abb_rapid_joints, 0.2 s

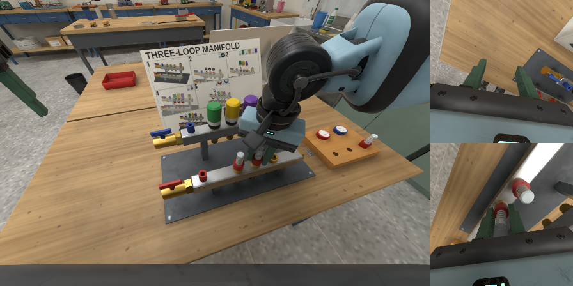R joints 150 31 -108 118 -67 77 104, 415 -106 119, 0 1 -100, 40 92 1, 26. L joints 151 64 -83 113 -63 115 -90, 397 329 263, 0 0 -100, 57 -82 0, 56. Torso joints 359. Base. Head 0 49. Camera 209 0 407, 66 0 -75, 0 -100 0
T_ROB_R: MoveAbsJ [150.5,31.4,-107.7,117.9,-67.4,77.2,103.7], vmax, fine, tool0;
T_ROB_R: g_MoveTo 25.6;
T_ROB_L: MoveAbsJ [150.6,63.9,-83.5,112.6,-63.0,115.0,-89.9], vmax, fine, tool0;
T_ROB_L: g_MoveTo 55.6;
Set_torso [358.9];
Set_base [0.0,0.0,0.0];
Set_head [0.0,48.7];

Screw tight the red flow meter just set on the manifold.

T_ROB_R: MoveAbsJ [152.9,31.0,-110.7,117.9,-65.7,74.9,128.3], vmax, fine, tool0;
T_ROB_R: g_MoveTo 18.6;
T_ROB_L: MoveAbsJ [150.5,63.9,-83.5,112.6,-63.0,115.0,-89.9], vmax, fine, tool0;
Set_base [0.0,-0.2,0.0];
